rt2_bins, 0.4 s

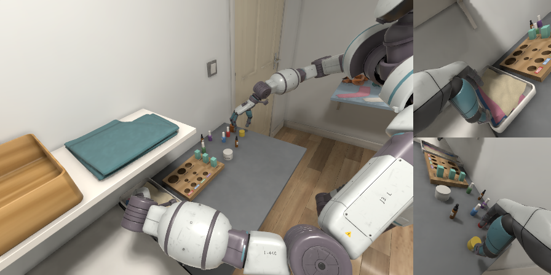R 606 -337 88, 4 2 -100, 95 31 4, 53, tips 21 22 153, 30 95 155, 6 95 155. L 885 376 95, 15 -14 -98, -71 67 -20, 74, tips 21 -10 153, 30 -105 155, 5 -105 154. Base. Camera 474 752 755, 27 -78 -57, -96 -27 -9

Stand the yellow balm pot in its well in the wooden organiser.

0 126 124 112 129 128 124 141 128 128 128 128 128 128 128 128 128 128 128 128 128 128 128 95 128 128 128 128 128 128 128 128 128 128 128 128
